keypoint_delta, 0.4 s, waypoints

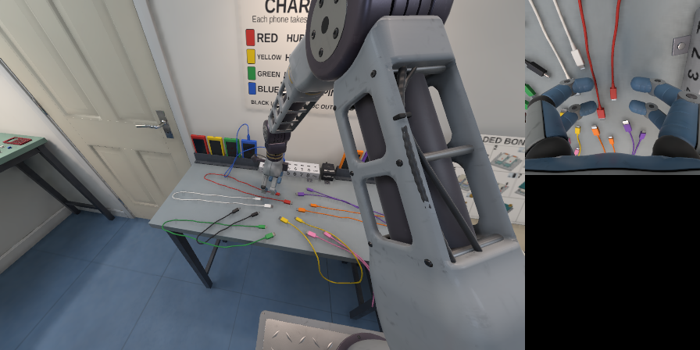R 41 528 503, -2 100 -4, 34 5 94, 46, tips 19 -31 131, 18 31 130, -18 31 130, -18 -31 130. Base. Head 9 42. Camera 1415, 0 67 74, 100 0 0

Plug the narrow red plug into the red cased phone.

R499521498503501510497500493t500505500i500494500m500494500r500506500 B500500500 E500500
